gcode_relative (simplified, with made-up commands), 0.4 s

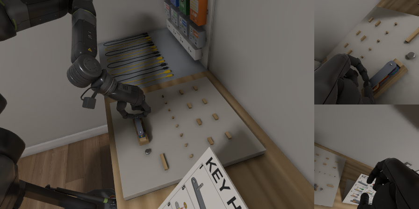R 299 46 563, 0 0 -100, 100 0 0, 11, tips 18 29 106, 17 65 108, 6 44 74, -10 40 66, -21 39 60. L 353 214 67, 1 0 -100, -100 -9 -1, 4, tips 19 -33 107, 21 -59 108, 7 -45 63, -10 -43 56, -22 -42 51. Base. Camera 472 -204 533, -8 71 -70, 99 -1 -12

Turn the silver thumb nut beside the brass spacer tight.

T1 G91 G1 X0.1 Y0.3 Z0.0 A0.0 B0.0 C0.0 S11.2
T2 G91 G1 X0.0 Y0.0 Z0.0 A0.0 B0.0 C0.0 S0.0
T2 M100 (thumb) 0.2 1.2 1.2
T2 M100 (index) -0.2 -1.3 1.3
